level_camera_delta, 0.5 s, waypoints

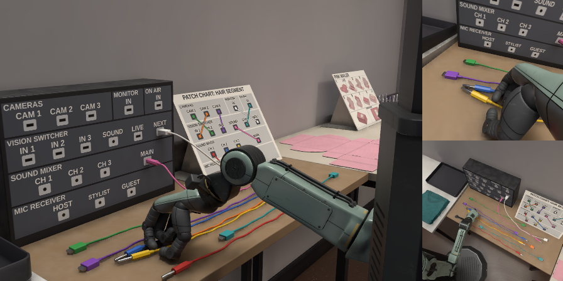R -109 424 819, -33 91 -24, -65 -4 76, 6, tips 22 38 128, 24 73 130, 8 53 90, -13 48 79. Base. Camera 1205, 0 22 98, 100 0 0

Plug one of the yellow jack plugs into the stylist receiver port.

R513488486499491501505t500497500i500505501m500500500r500500501 B500500500
